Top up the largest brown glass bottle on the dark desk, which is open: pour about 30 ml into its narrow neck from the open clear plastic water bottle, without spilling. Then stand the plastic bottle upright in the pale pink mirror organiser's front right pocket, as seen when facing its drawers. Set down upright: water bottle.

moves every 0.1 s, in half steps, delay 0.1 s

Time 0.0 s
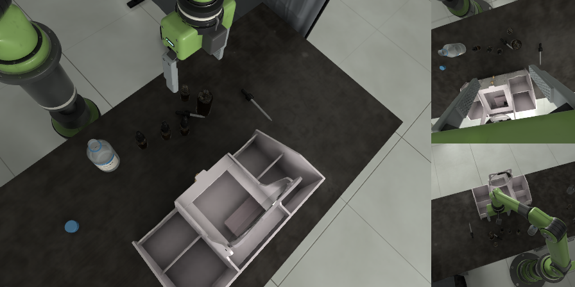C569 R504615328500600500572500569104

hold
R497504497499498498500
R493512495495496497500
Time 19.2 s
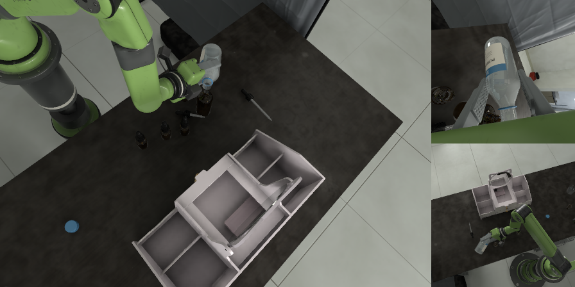C569 R517665364563546563545413519057

hold
R497494500
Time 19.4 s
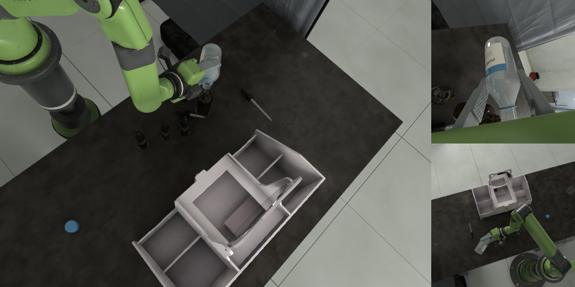C569 R517665364563546563545413519057

R492488496497500500500
R484476490492498499500
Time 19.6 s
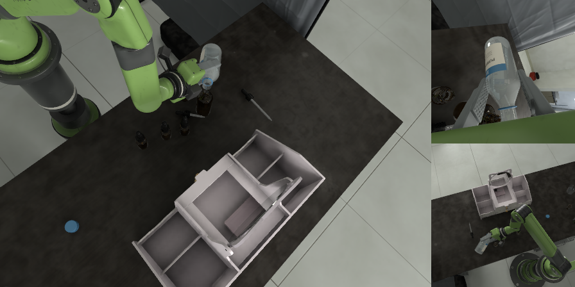C569 R517664364563546563545413519057

R474462480486498501500
R462450459476498502500
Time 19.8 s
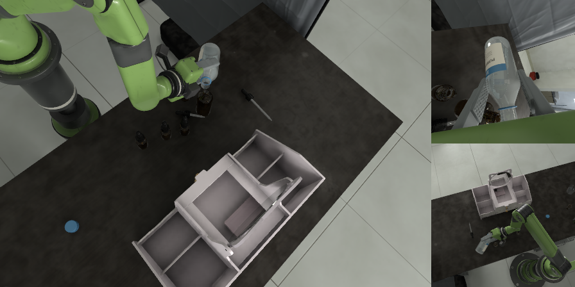C569 R516662363563548562544413522057

R452444438470496501500
R450446419466496499500
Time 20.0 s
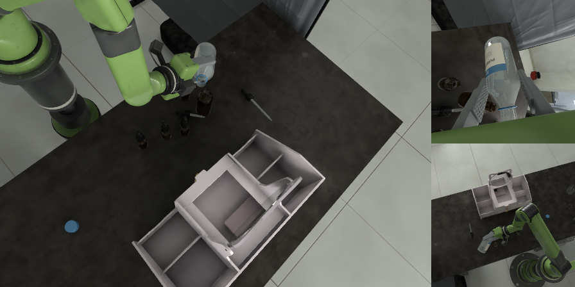C569 R512657360562553558545416529057

R453456410464498501500
R455464400463500502500
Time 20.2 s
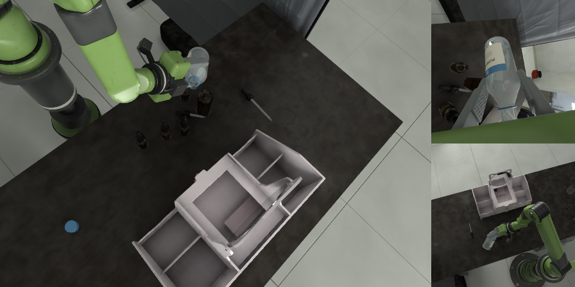C569 R507652352561559552544420540057

R457470396463500502500
R458476395464498501500
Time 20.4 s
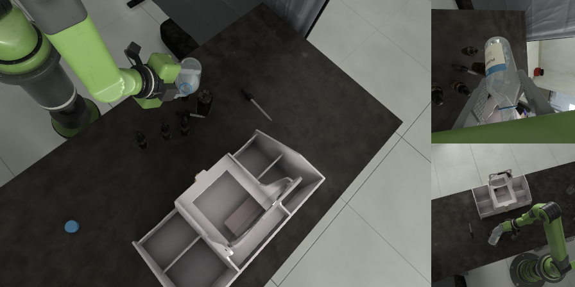C569 R502648341561566544544426550057

R459480389464498501500
R461484388463500502500
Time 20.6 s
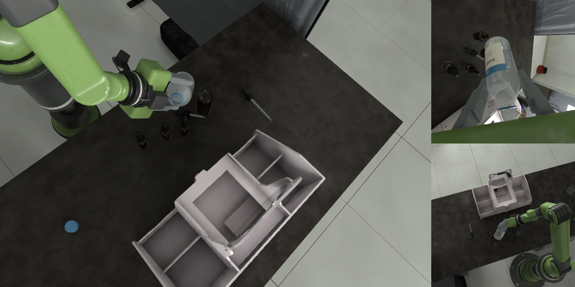C569 R498645330561571535544433560057

R462490387463500502500
R465496387464500503500
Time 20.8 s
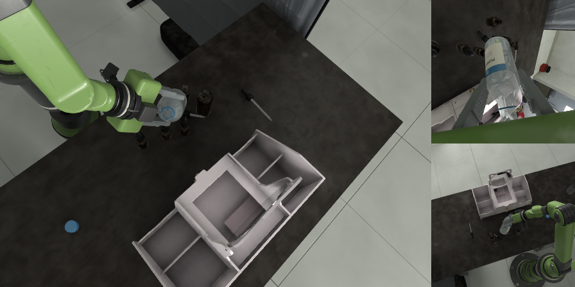C569 R493643319560576526544442568057

R466500386464500506500
R468502382464500506500
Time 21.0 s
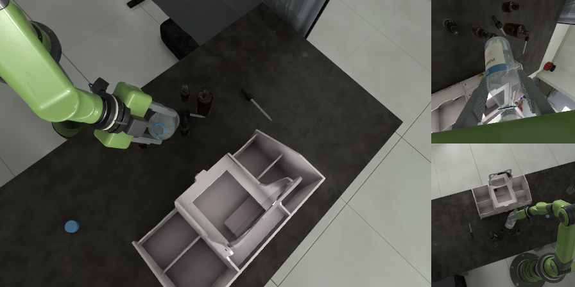C569 R490643307559579516544451575057

R473504381464498506500
R480504380465498505500
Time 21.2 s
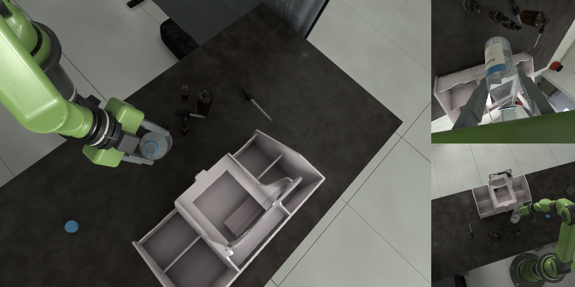C569 R486643295558581506545462581057

R491504378465498505500
R510504379465500505500
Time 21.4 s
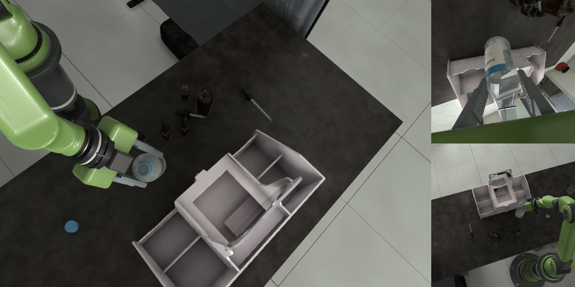C569 R484643284556583496545473586057

R527504388468500502500
R544504405474500500500
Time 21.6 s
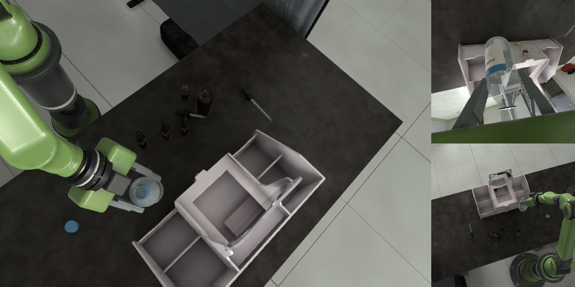C569 R485644271555583487545485588057

R552504422479500499500
R546504445486500499500
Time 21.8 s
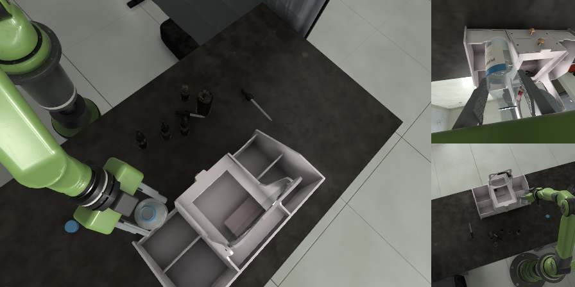C569 R489644261555581479544493589057

R531502465492500499500
R516500482
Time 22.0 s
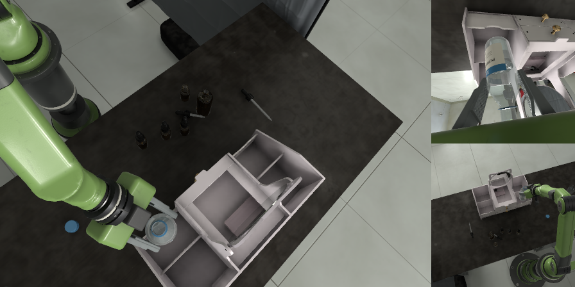C569 R494645255555580475544498590057

R508498494497500500500
hold
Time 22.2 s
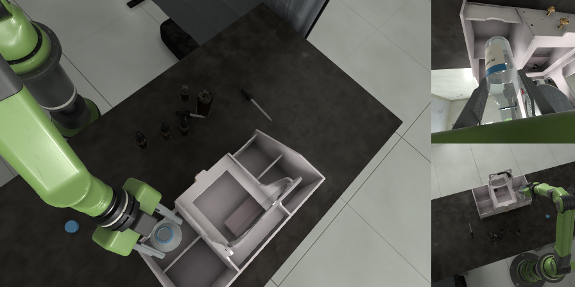C569 R496645253555579473544500590057

hold
R500500500
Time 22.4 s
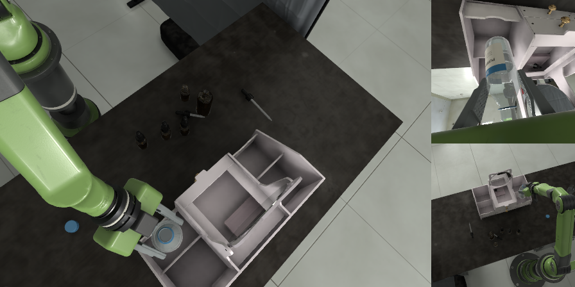C569 R496645253555579473544500590057

hold
hold
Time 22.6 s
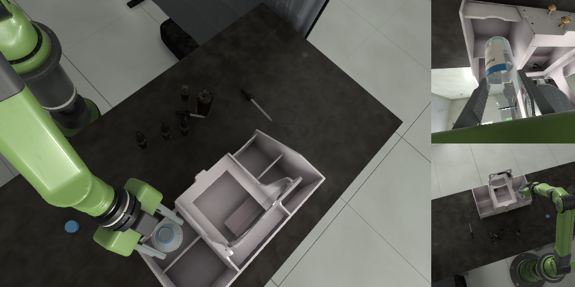C569 R496645253555579473544500590057

R500510500
R499526498
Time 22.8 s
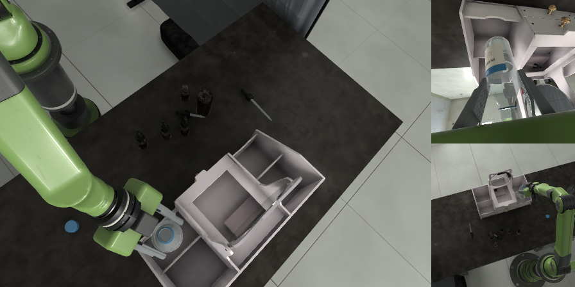C569 R496645253555579473544500590057

R499548498
R499564498
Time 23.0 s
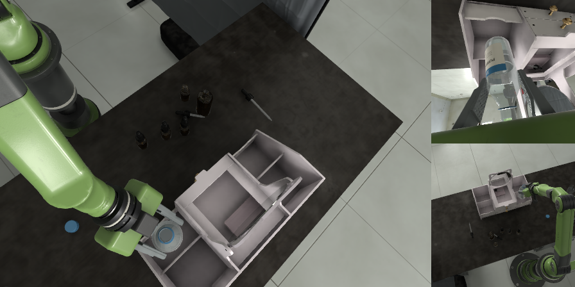C569 R496648252555579473544500590057

R498574501
R498572501
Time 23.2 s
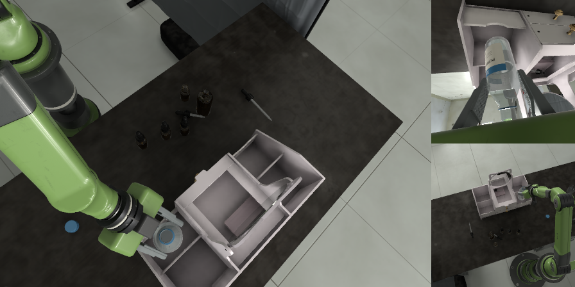C569 R496654252555579473544500590057

R500560500
R500544500
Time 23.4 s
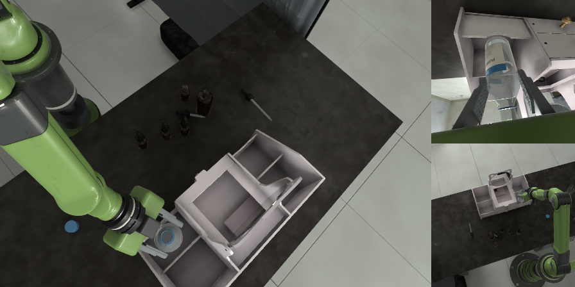C569 R496662252555579473544500590057

R500528500
R500516500
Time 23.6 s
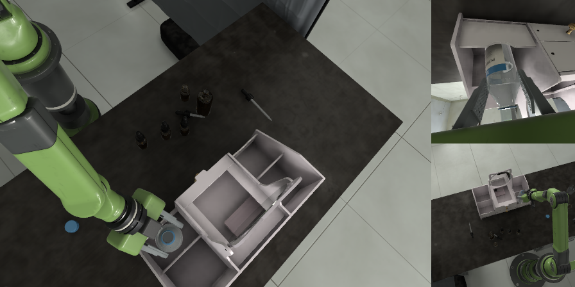C569 R496667252555579473544500590057

R500508500
hold
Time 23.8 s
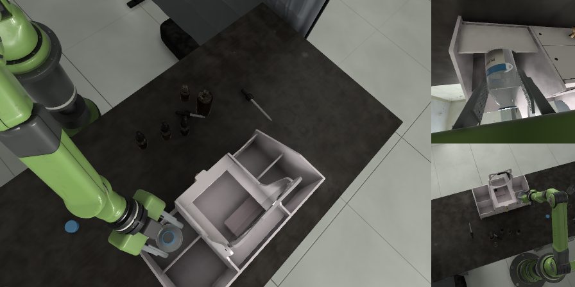C569 R496669252555579473544500590057

R498502501
hold
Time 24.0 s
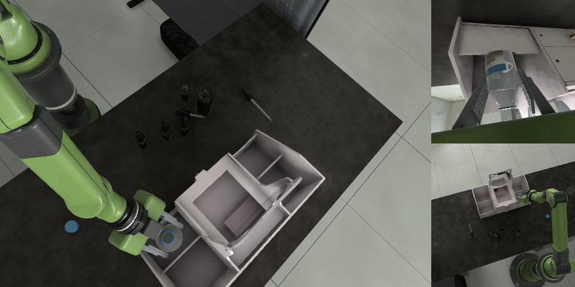C569 R496670252555579473544500590057

R500500500
hold
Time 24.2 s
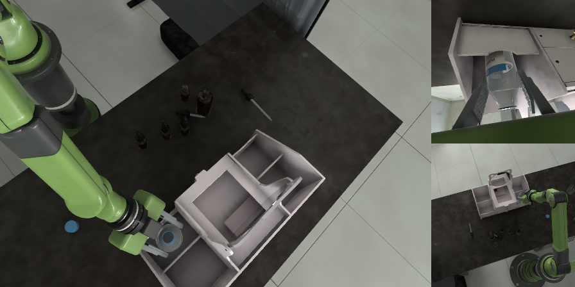C569 R496670252555579473544500590057

hold
R500500500500500500514
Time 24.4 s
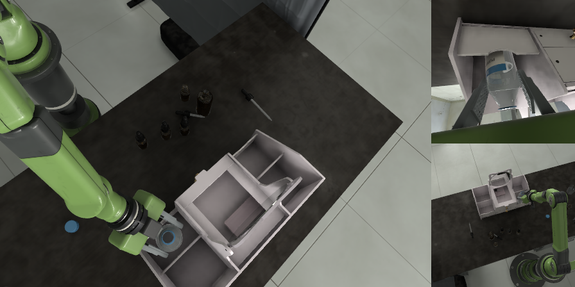C569 R496670252555579473544500590057

hold
hold
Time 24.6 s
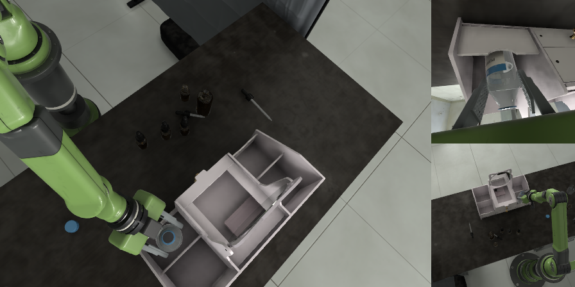C569 R496670252555579473544500590057

hold
R498496501
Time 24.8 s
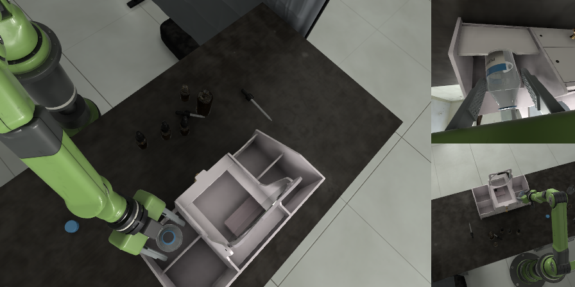C569 R496670252555579473544500590071

R494490502
R489480506
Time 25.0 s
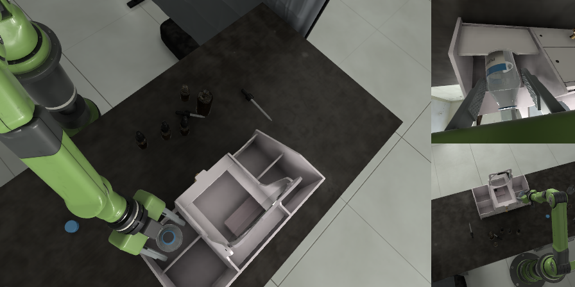C569 R496669252555579473544500590071

R483466508
R478452510
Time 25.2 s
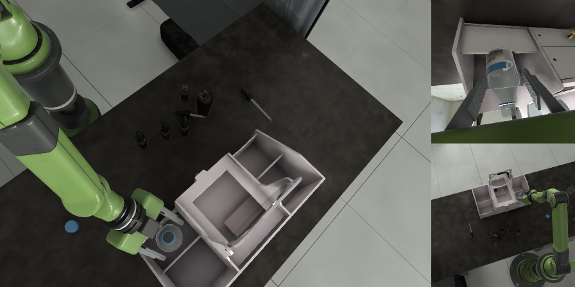C569 R495668253555579473544500590071

R470440514
R468434518
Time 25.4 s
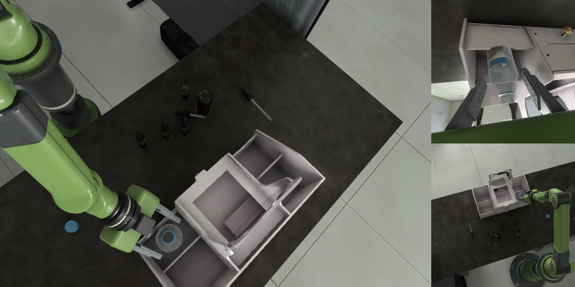C569 R492663254555579473544500590071

R467430516
R469436515500500500534
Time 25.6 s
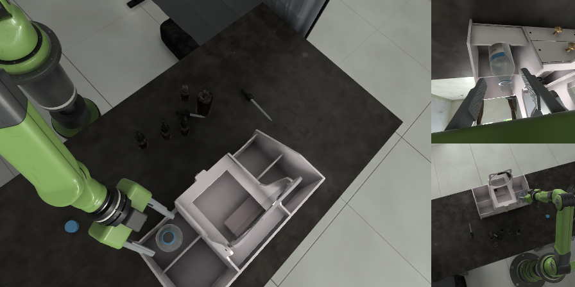C569 R489656256555579473544500590071

R474446513
R480460511
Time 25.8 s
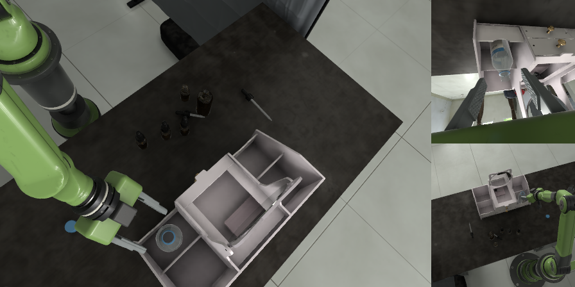C569 R486649257555579472544500590071

R488472507
R493484503
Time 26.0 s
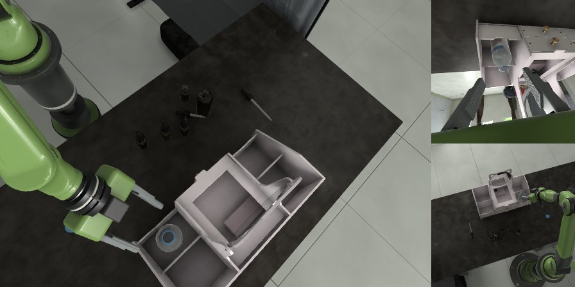C569 R484644258555579472544500590084

hold
hold
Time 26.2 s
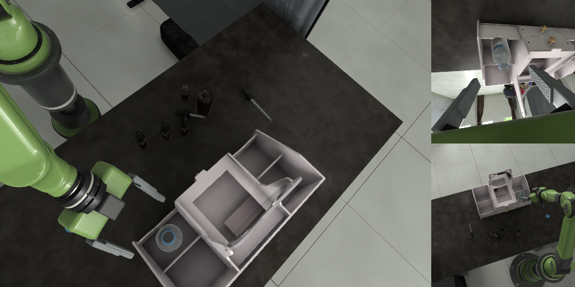C569 R483642259555579473544500590104

hold
hold
